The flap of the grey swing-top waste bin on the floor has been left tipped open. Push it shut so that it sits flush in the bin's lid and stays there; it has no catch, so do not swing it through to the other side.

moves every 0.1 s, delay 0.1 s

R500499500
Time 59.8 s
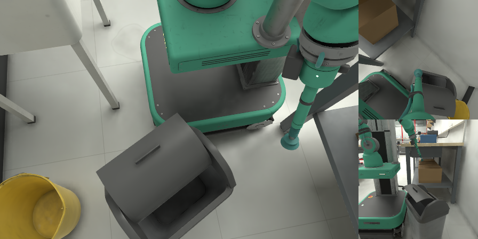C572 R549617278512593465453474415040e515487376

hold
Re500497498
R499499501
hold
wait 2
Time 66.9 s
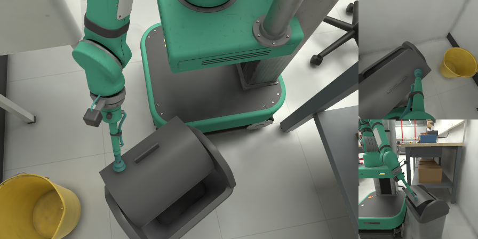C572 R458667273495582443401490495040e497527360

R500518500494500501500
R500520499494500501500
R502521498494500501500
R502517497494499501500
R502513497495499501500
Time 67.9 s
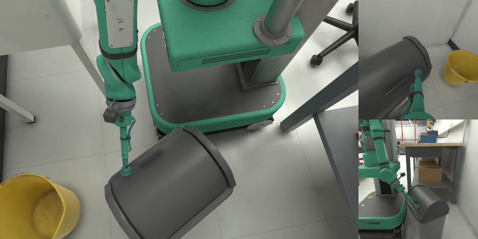C572 R459682271495572431401488495040e486537349

R500499500
hold
R500496503
R498487510501502500500
R496475516502503500500
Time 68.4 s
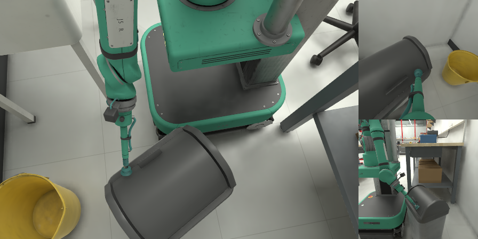C572 R459681272494572431401488495040e487534351

R497463518502503500500
R499454517502502500500
R502450513503501499500
R504451508503500499500
R505459504503499499500
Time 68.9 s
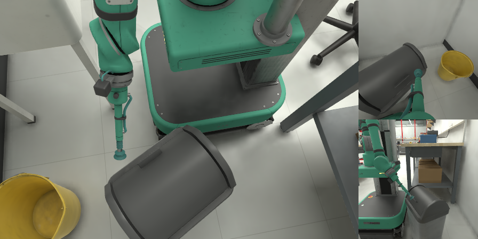C572 R459659280491575434401488499040e496513362

R504470502
R502485501
R501495500
hold
R500499500500499500500
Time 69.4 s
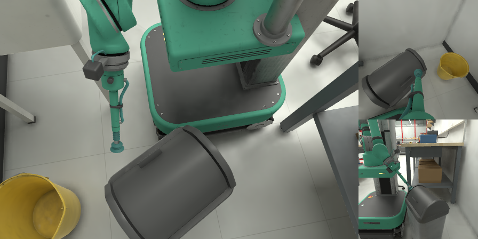C572 R460648281492576436401489498040e498506364

hold
hold
hold
hold
hold
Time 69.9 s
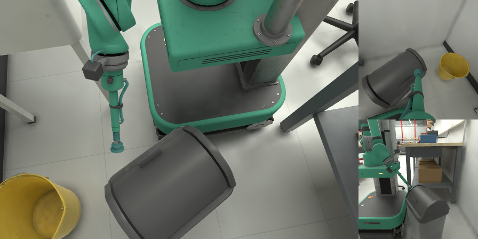C572 R460648281493576436401489498040e498506364

hold
hold
hold
hold
hold
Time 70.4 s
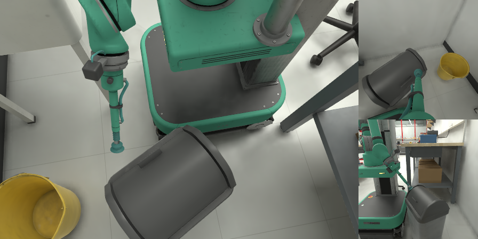C572 R460648281493576436401489498040e498506364

hold
hold
hold
hold
hold
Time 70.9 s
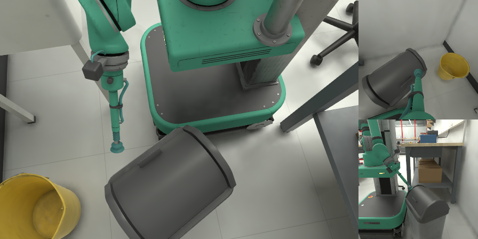C572 R460648281493576436401489498040e498506364

hold
hold
hold
hold
hold
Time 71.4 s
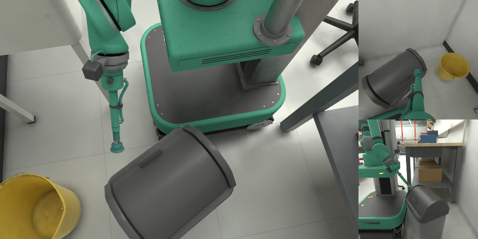C572 R460648281493576436401489498040e498506364

done
